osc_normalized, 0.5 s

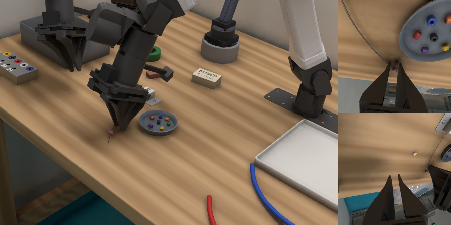R 407 -100 63, 24 41 -88, -48 84 26, 14. L 430 74 16, 42 -6 -91, 13 99 0, 17. Camera 956 615 556, -65 -52 -56, -67 74 9

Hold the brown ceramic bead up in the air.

[0.000, 0.000, 0.000, 0.000, 0.000, 0.000, 0.63, 0.001, 0.000, -0.013, -0.002, -0.002, -0.003, 0.63]
